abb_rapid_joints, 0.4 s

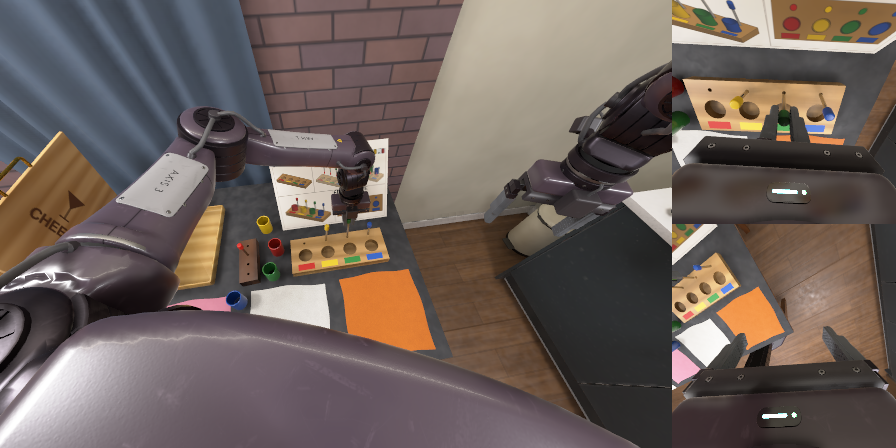R joints -28 135 37 115 -71 34 146, 438 -266 405, 0 0 -100, 0 -100 0, 110. L joints 85 14 -111 68 -68 4 -13, 542 81 131, -1 0 -100, 36 -93 -1, 15. Torso joints 855. Base. Camera 125 16 753, 53 14 -84, 25 -97 0
T_ROB_R: MoveAbsJ [-28.5,135.1,37.3,114.7,-71.2,34.2,146.1], vmax, fine, tool0;
T_ROB_R: g_MoveTo 110.0;
T_ROB_L: MoveAbsJ [85.5,14.2,-111.3,68.5,-67.7,3.9,-13.0], vmax, fine, tool0;
T_ROB_L: g_MoveTo 15.1;
Set_torso [854.8];
Set_base [0.0,0.0,0.0];

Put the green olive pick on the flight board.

T_ROB_L: MoveAbsJ [84.4,13.6,-111.7,67.2,-66.9,3.7,-13.5], vmax, fine, tool0;
T_ROB_L: g_MoveTo 9.3;
